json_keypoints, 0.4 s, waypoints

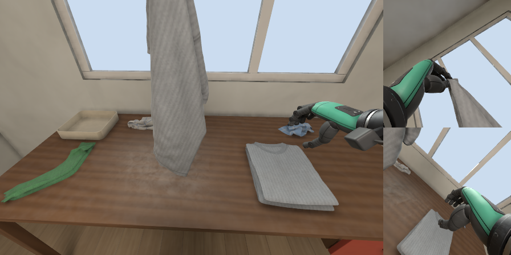R 461 -271 1145, 41 10 -90, 87 24 43, 52, tips 15 13 124, 21 80 126, 4 80 125, -12 81 122, -28 83 109. L 546 95 1604, 95 -19 -25, -25 4 -97, 0, tips 14 -47 123, 23 -56 127, 3 -45 124, -13 -47 122, -28 -49 109. Base. Head 3 33. Camera 110 4 1404, 81 4 -58, 5 -100 0
{"right": {"points": [411.3, -284.0, 1253.6, 429.7, -280.1, 1129.7, 492.3, -262.7, 1160.5], "thumb": [15.0, 13.4, 124.3], "index": [20.9, 80.3, 125.6], "middle": [3.7, 80.5, 125.3], "ring": [-12.4, 80.9, 121.7], "little": [-27.7, 83.0, 109.2]}, "left": {"points": [431.9, 117.4, 1633.8, 543.3, 95.1, 1594.0, 548.3, 94.2, 1613.3], "thumb": [13.6, -47.2, 123.2], "index": [22.7, -56.2, 126.9], "middle": [3.5, -45.0, 124.1], "ring": [-12.7, -46.9, 121.6], "little": [-27.7, -49.1, 109.1]}, "base": [0.0, 0.0, 0.000], "head": [0.051, 0.575]}

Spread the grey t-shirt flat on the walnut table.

{"right": {"points": [411.2, -284.0, 1253.6, 429.6, -280.2, 1129.8, 492.2, -262.7, 1160.5], "thumb": [14.9, 13.5, 124.3], "index": [21.1, 80.7, 125.4], "middle": [3.7, 80.6, 125.3], "ring": [-12.5, 80.8, 121.8], "little": [-28.2, 82.3, 109.8]}, "left": {"points": [431.7, 117.4, 1634.1, 543.1, 95.1, 1594.3, 548.0, 94.2, 1613.6], "thumb": [21.0, -84.7, 98.9], "index": [18.7, -29.1, 113.4], "middle": [5.5, -35.3, 118.3], "ring": [-12.6, -47.4, 121.9], "little": [-27.7, -49.9, 109.1]}, "base": [0.0, 0.1, 0.000], "head": [0.051, 0.573]}
